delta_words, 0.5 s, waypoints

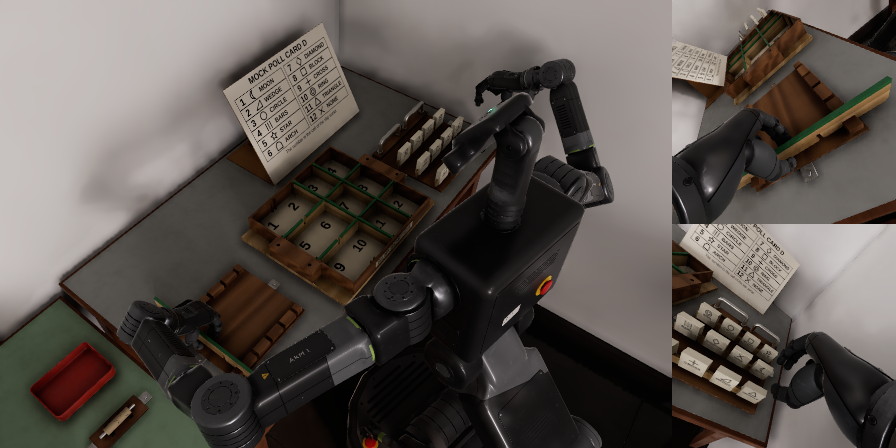R 436 989 1261, -20 97 15, -77 -25 59, 30, tips 15 24 124, 24 70 125, 6 69 125, -10 40 66, -22 39 60. L -286 1116 590, 0 100 0, -61 0 -80, 22, tips 15 -28 125, 23 -65 125, 7 -66 125, -10 -40 66, -21 -39 60. Base. Camera 1150, 0 77 64, 100 -1 0

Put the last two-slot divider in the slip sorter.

R right 0 tipaway 0 open 1t500499500i500500500m500500500r500500499l500500500 L down 10 tipaway 0 close 6t500495500i500503500m500504500r500500500l500500500 B500500500
